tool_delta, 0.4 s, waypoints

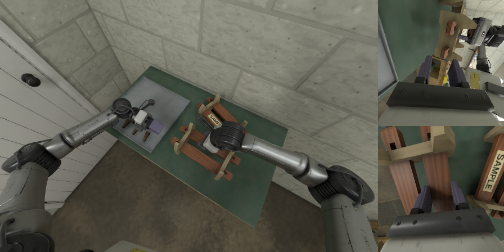R 70 572 207, -34 91 23, 56 -1 83, 43. L -133 571 261, 85 35 -39, 29 -93 -21, 38. Base. Head 15 64. Camera 701, 0 90 44, 100 0 0

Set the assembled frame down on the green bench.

R510485552503502494490 L482470443535497508500 B500500500 E499500
